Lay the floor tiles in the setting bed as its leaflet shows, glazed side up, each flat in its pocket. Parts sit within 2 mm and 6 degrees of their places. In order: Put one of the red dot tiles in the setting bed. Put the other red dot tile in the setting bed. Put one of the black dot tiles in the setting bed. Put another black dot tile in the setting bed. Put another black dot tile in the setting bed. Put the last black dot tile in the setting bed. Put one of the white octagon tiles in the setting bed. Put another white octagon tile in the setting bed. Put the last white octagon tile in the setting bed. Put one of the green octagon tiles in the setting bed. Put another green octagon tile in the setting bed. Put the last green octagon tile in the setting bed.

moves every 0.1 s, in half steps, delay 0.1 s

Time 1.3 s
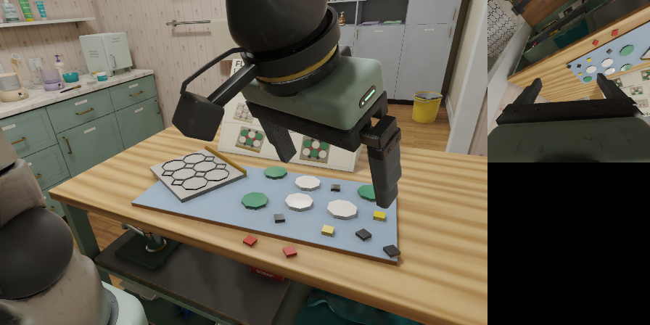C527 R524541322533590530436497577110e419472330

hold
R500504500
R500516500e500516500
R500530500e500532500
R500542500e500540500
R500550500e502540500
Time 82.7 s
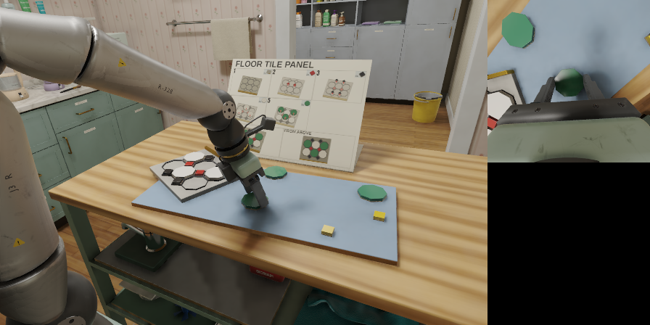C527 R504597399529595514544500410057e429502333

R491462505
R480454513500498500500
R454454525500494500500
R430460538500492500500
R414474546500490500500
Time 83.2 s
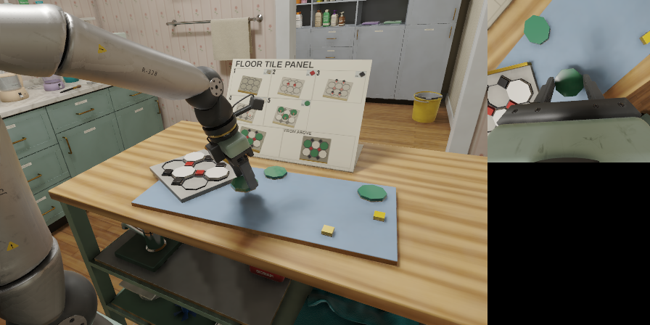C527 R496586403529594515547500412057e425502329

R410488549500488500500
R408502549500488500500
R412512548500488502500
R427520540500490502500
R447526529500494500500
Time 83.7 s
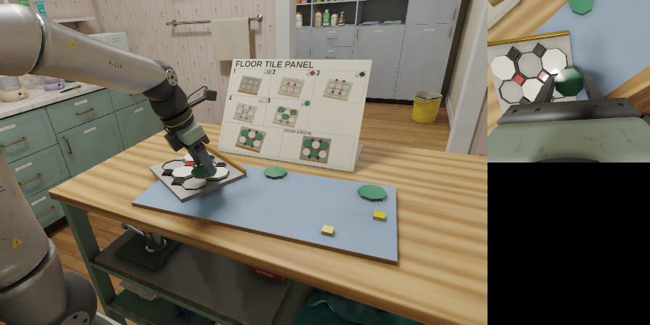C527 R472586416527595518556500417057e421502326

R469522516
R487516506502498502500
hold
R500502500500500500500
hold
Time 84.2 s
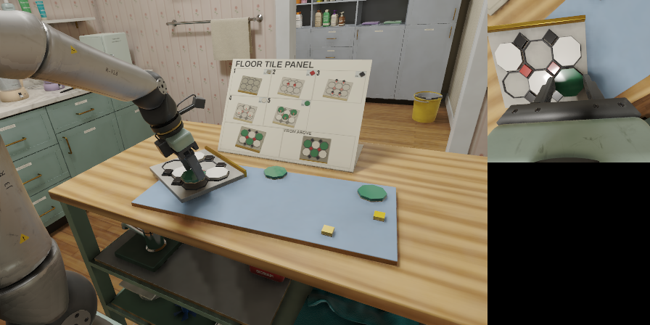C527 R466590419526595519558500418057e422502328

hold
hold
R500508502
R502516502
R502516500
R500512498
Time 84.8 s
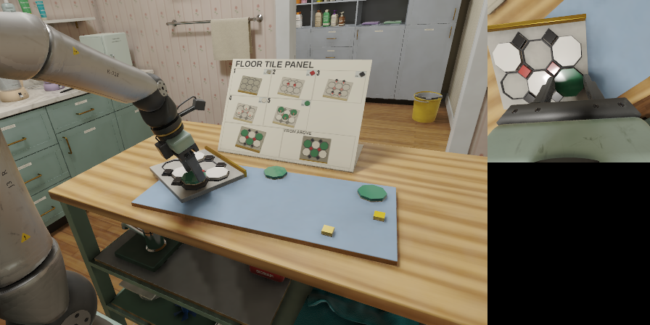C527 R467592419527595519558500418057e422502329

R500508500500500498500
R500504500500500498510
R500502500500500500506
hold
hold
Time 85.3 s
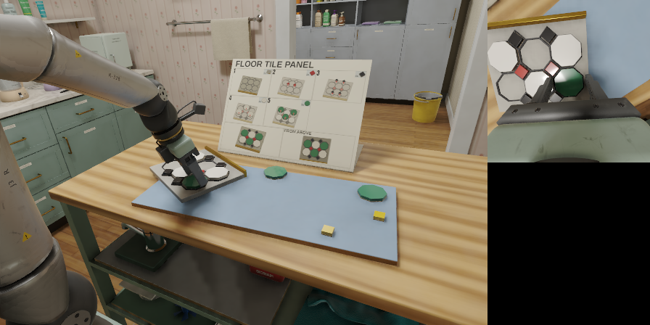C527 R467594419527594519558500418063e423502330

hold
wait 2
R500488500
R502476500500498500507
R516470502500496500500
R533470507500494500500
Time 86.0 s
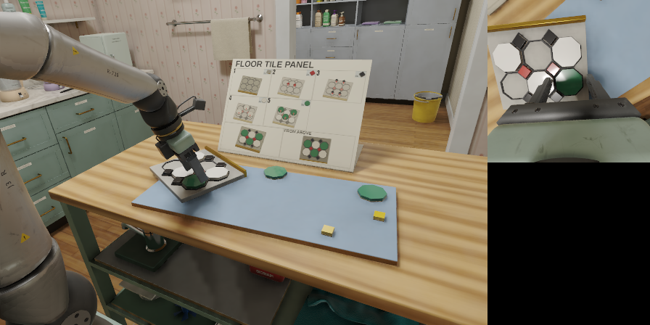C527 R467590419527594519559500419070e422502329

R560474515502490500500
R582480520500484498500
R594488522500482498500
R594494520500482500500
R594498520502482500500
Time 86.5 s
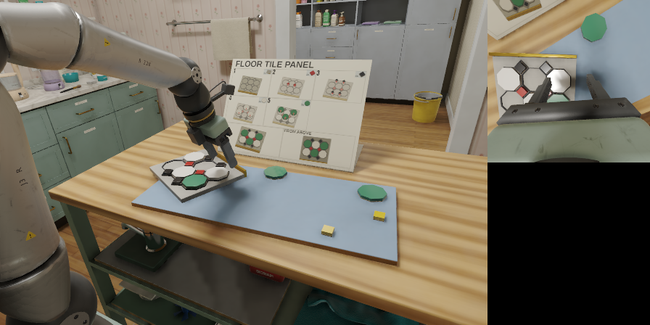C527 R487585424525594523569500427070e427502335

R594504522502482498500
R594510522500484498500
R590516521500484498500
R572520517502486498500
R553522512502490498500
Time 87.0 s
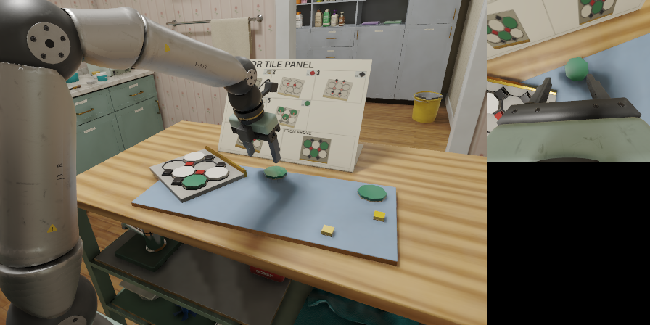C527 R512587430521594527579500439070e441505348

R531520507500494498500
R512514502
R502506500
hold
hold
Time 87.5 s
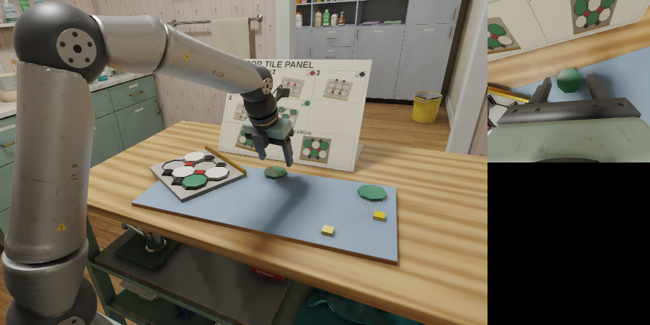C527 R518591431520594528582500442070e447508352

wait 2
R500516500
R500530500
R500530502
R500518502
R500512500
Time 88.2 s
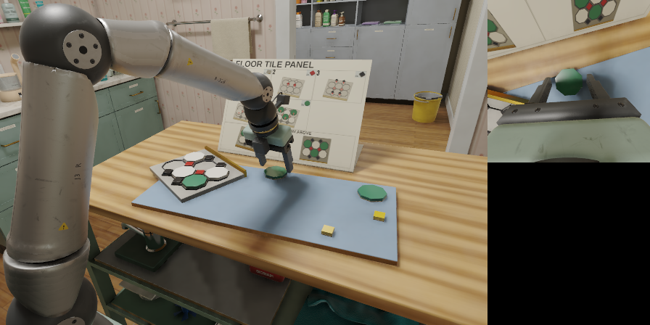C527 R518596431520594528582500442070e448508353

hold
R500502500
hold
hold
R500500500500500500467
hold
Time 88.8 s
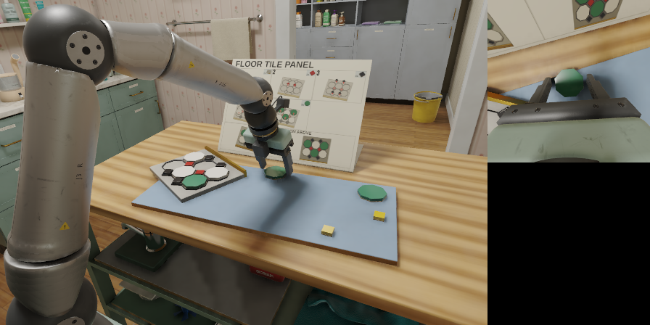C527 R518598431520594528582500442070e448508354

hold
hold
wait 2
R500488500
R498476500
R486462502500496500500
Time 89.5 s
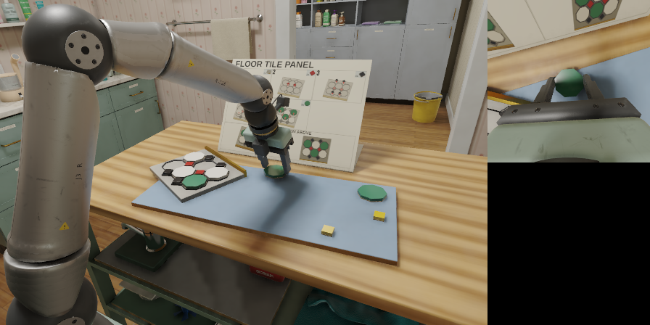C527 R518596431520594528582500442057e448508353

R469456507500494500500
R437458513500488500500
R410464519500484500500
R394472523500482500500
R392484522500480502500
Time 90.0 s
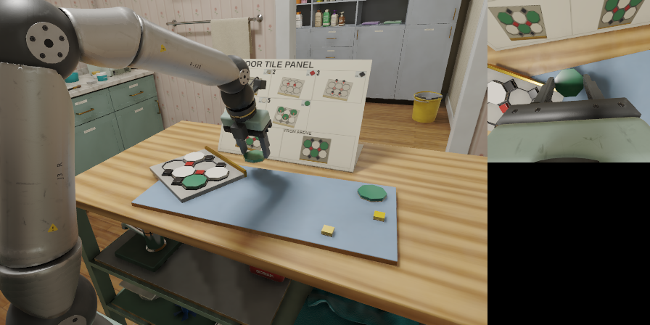C527 R501585435518594531587500451057e440505348

R392492522500480502500
R391496524500480500500
R391500524500480500500
R392504522500480502500
R392508522500480502500
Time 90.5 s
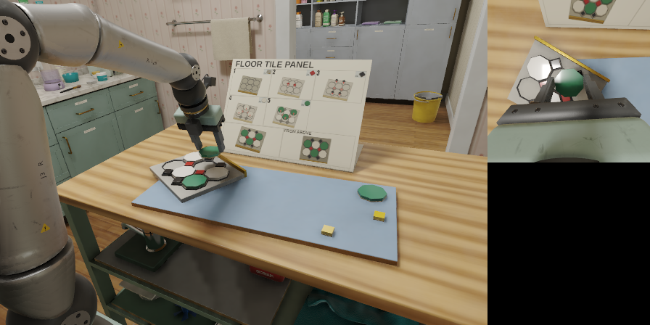C527 R471584441511594533595500468057e431503342

R394514523500480500500
R410518519500484500500
R433522512500488500500
R462518509
R483514504500496500500
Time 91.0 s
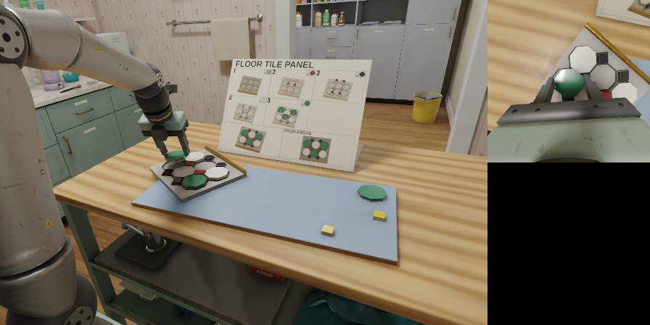C527 R448589446507594534598500482057e428503341

R496508501
hold
hold
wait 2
R500508500
R500516500500500502500
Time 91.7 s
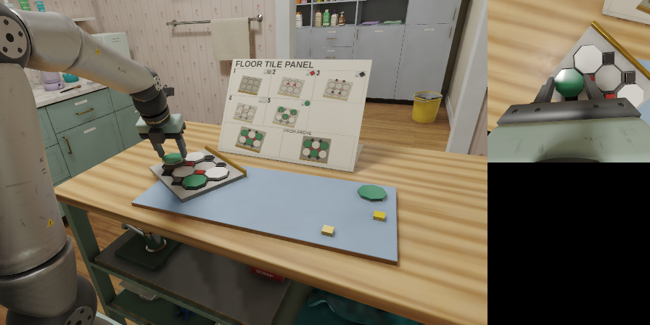C527 R447590446506594534599500484057e428503342

R500516500
R500512498
R500508500
R500504500500500500510
R500502500500500500506
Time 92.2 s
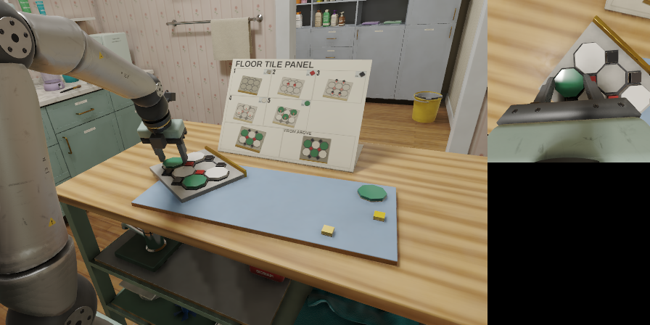C527 R447594446505594534599500484057e429503344

hold
hold
hold
hold
R500488500
R502476498500500500507
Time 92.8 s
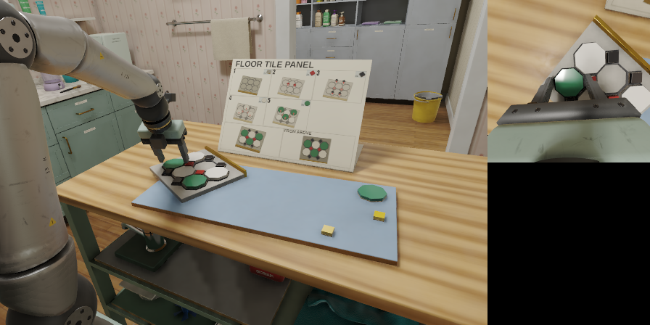C527 R447594446505594534599500484063e429503344

R520472491500504500500
R543476486500506500500
R570480476500510500500
R590484467500512500500
R598488464500514500500
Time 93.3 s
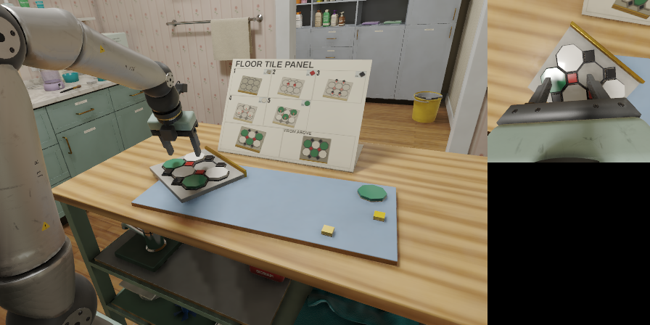C527 R458587442507594534597500478070e429503340

R600490464500514498500
R601494462500514498500
R601496462500516500500
R600496464500516500500
R600498464500514498500
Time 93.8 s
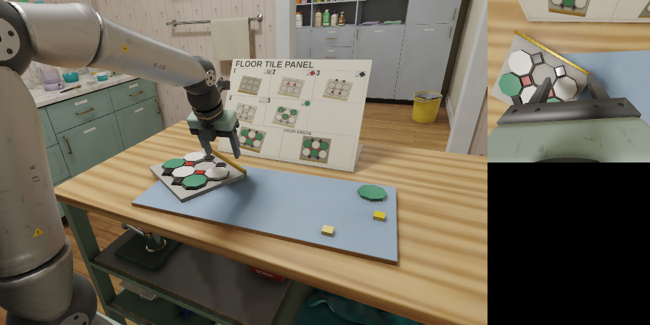C527 R486585432512594533593500464070e431503339

R600498464500514498500
R601500462500514500500
R601500462502514500500
R601502462500516498500
R600502464500516498500e545510513
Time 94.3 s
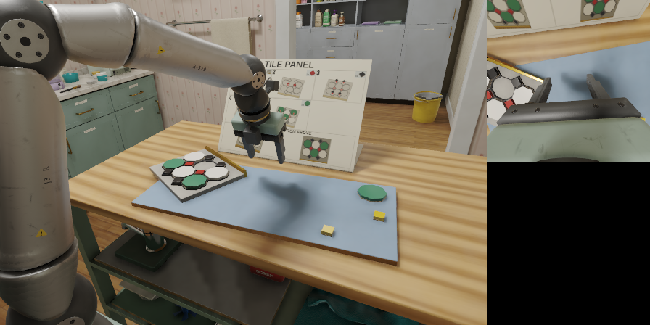C527 R514585422517593532588501452070e439504343

R600502464500514498500
R601504460500514500500
R598506464500514500500
R601506462500516498500
R600508464502516498500
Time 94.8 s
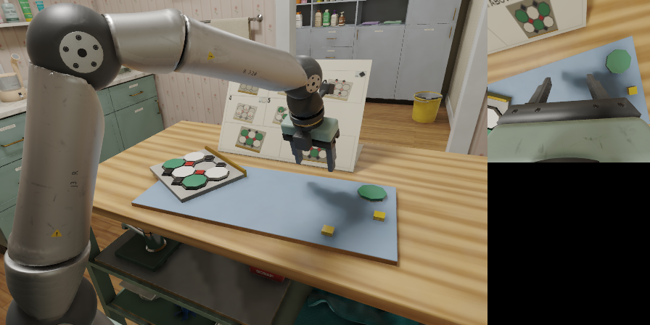C527 R542586411521593529580500440070e453508348

R600510464502514498500
R596514464500514500500
R579516469500512500500
R562516477500510498500
R536514487
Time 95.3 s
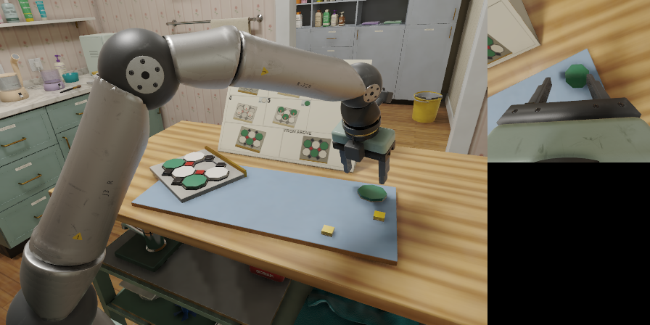C527 R566589402525593526572501431070e469516352

R517512494
hold
R502502500
hold
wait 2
R500516500500502500500
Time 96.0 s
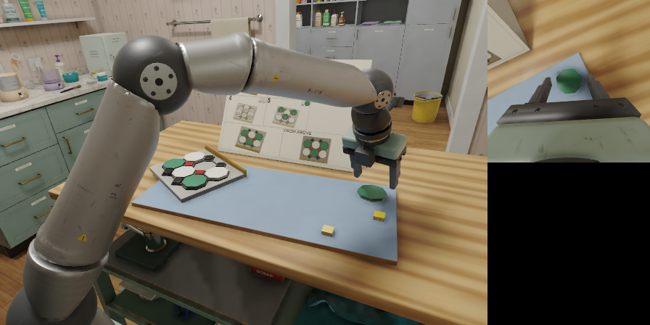C527 R570591401526593526571500430070e473518353

R500530502
R500528502
R498518500
R498512500
R500506500
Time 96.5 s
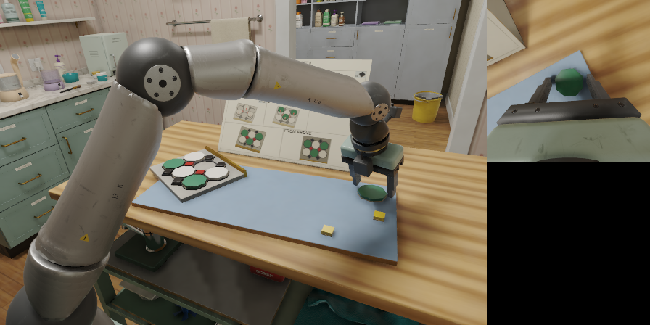C527 R570597401526593526571500429070e474519353

hold
hold
hold
R500500500500500500467
hold
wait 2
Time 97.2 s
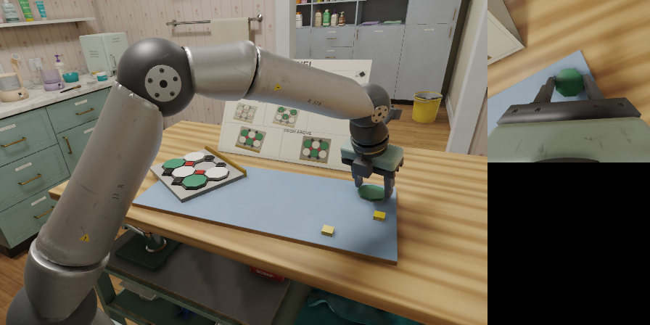C527 R570597401526593526571500429057e474519353

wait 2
R500488500
R498476502
R485466506500498500500
R468462513500494500500
R438462525500488500500
